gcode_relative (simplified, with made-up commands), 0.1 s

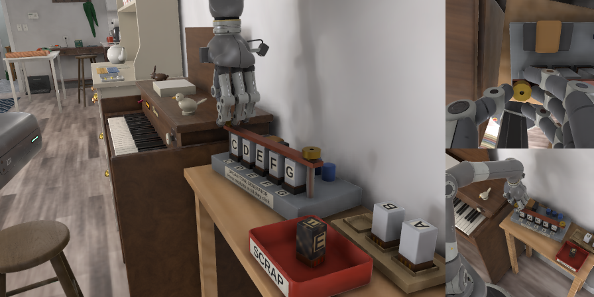R 562 180 933, 0 0 -100, 30 -95 0, 23, tips 0 -21 175, 30 14 177, 0 25 179, -30 14 176. Camera 436 -642 1130, 12 94 -32, 99 -14 -4

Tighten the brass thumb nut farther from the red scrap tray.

G91 G1 X0.4 Y-0.3 Z0.3 A0.0 B0.0 C-11.1 S8.5
